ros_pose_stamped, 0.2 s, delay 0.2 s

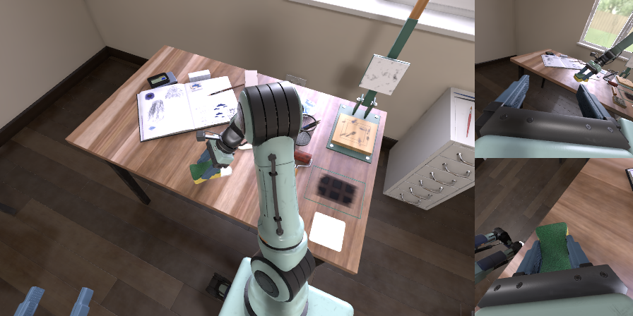R 255 -376 822, 44 43 -79, 70 -71 0, 49. L 312 66 977, 40 -91 -16, -91 -41 6, 94. Camera -14 -62 1525, 23 -48 -85, -91 -42 0
right_pose: {position: {x: 0.2555, y: -0.3756, z: 0.8223}, orientation: {x: -0.875, y: -0.358, z: -0.301, w: 0.122}}
right_gripper: {position: 0.0488}
left_pose: {position: {x: 0.3125, y: 0.0659, z: 0.9772}, orientation: {x: 0.649, y: -0.397, z: 0.532, w: 0.372}}
left_gripper: {position: 0.0940}

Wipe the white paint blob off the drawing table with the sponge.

right_pose: {position: {x: 0.1780, y: -0.3728, z: 0.8023}, orientation: {x: -0.887, y: -0.327, z: -0.306, w: 0.115}}
right_gripper: {position: 0.0470}
